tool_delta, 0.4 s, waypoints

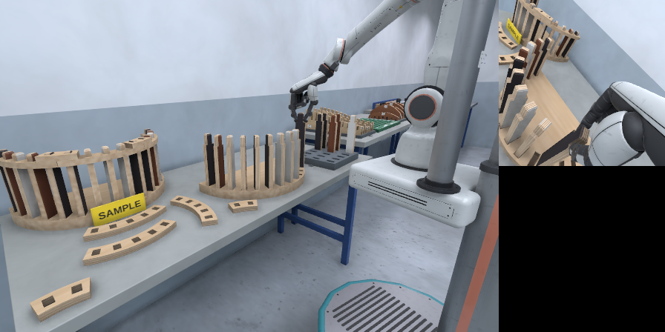R 217 153 1104, -3 100 1, -93 -3 36, 6, tips 22 48 176, 22 87 178, 10 64 89, -14 61 79, -32 60 72. Base. Camera 402, -1 31 95, 100 2 0

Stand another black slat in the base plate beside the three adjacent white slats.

R514500517499500500494t503523492i504475491m500500500r500501500l500500500 B500500500
